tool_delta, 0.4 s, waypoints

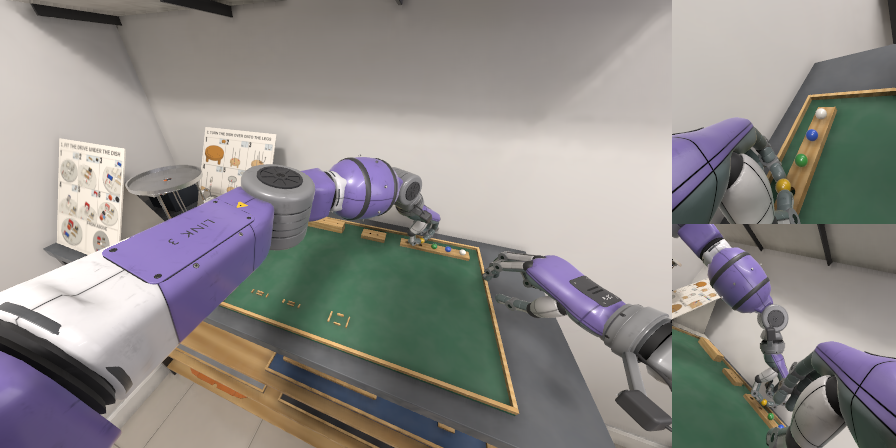R 286 319 258, -20 79 59, -25 -62 75, 26, tips 15 26 124, 24 67 125, 6 68 125, -10 40 66. L 238 410 486, 0 100 0, -86 0 -50, 4, tips 18 -33 106, 19 -60 108, 6 -44 69, -10 -40 61. Base. Head 26 35. Camera 432, 0 58 81, 100 0 0

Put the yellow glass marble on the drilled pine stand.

R500500500500500500499t500500500i500500500m500500500r500500501 L498503491500500500496t500496498i500503499m500500496r500499498 B500500500 E499500
